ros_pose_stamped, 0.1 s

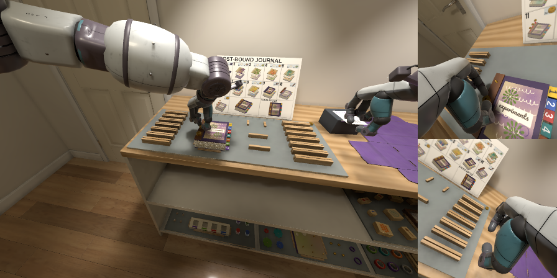R 741 -352 149, 0 0 -100, 100 0 0, 16, tips 24 33 134, 26 84 135, 9 54 93. L 790 147 59, -4 -3 -100, -65 -75 4, 3, tips 24 -41 133, 27 -74 136, 9 -54 83. Base. Camera 265 16 412, 78 15 -61, 18 -98 0
right_pose: {position: {x: 0.7412, y: -0.3522, z: 0.1490}, orientation: {x: -0.709, y: -0.706, z: -0.002, w: 0.001}}
right_gripper: {position: 0.0158}
right_thumb: {thumb_x: 0.0244, thumb_y: 0.0330, thumb_z: 0.1336}
right_index: {index_x: 0.0258, index_y: 0.0840, index_z: 0.1354}
right_middle: {middle_x: 0.0086, middle_y: 0.0544, middle_z: 0.0931}
left_pose: {position: {x: 0.7896, y: 0.1470, z: 0.0586}, orientation: {x: 0.937, y: -0.350, z: -0.014, w: 0.019}}
left_gripper: {position: 0.0027}
left_thumb: {thumb_x: 0.0241, thumb_y: -0.0407, thumb_z: 0.1327}
left_index: {index_x: 0.0266, index_y: -0.0738, index_z: 0.1357}
left_middle: {middle_x: 0.0089, middle_y: -0.0536, middle_z: 0.0833}
base: {forward: 0.0000, left: 0.0000, turn_left: 0.000}

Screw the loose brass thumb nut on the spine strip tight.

right_pose: {position: {x: 0.7417, y: -0.3518, z: 0.1486}, orientation: {x: -0.709, y: -0.706, z: -0.001, w: 0.001}}
right_gripper: {position: 0.0156}
right_thumb: {thumb_x: 0.0243, thumb_y: 0.0331, thumb_z: 0.1332}
right_index: {index_x: 0.0259, index_y: 0.0840, index_z: 0.1355}
right_middle: {middle_x: 0.0086, middle_y: 0.0544, middle_z: 0.0932}
left_pose: {position: {x: 0.7925, y: 0.1477, z: 0.0585}, orientation: {x: 0.824, y: -0.566, z: -0.012, w: 0.016}}
left_gripper: {position: 0.0000}
left_thumb: {thumb_x: 0.0254, thumb_y: -0.0519, thumb_z: 0.1275}
left_index: {index_x: 0.0289, index_y: -0.0615, index_z: 0.1291}
left_middle: {middle_x: 0.0089, middle_y: -0.0541, middle_z: 0.0804}
base: {forward: 0.0002, left: -0.0001, turn_left: 0.000}
